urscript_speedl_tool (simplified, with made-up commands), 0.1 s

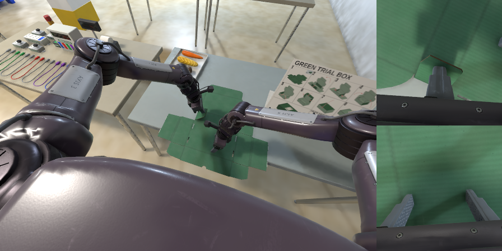R 143 691 289, -14 99 5, 32 0 95, 85. L 81 642 463, 39 92 2, 2 2 -100, 0. Base. Camera 1507, 0 87 50, 100 0 0

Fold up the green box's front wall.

right: speedl(in_tool([0.020, 0.085, -0.040, 0.01, 0.06, 0.00]), a=5)
right: rq_move(151)
left: speedl(in_tool([-0.069, 0.036, -0.183, 0.05, 0.37, -0.07]), a=5)
left: rq_move(254)
set_base([0.000, 0.000, 0.00])
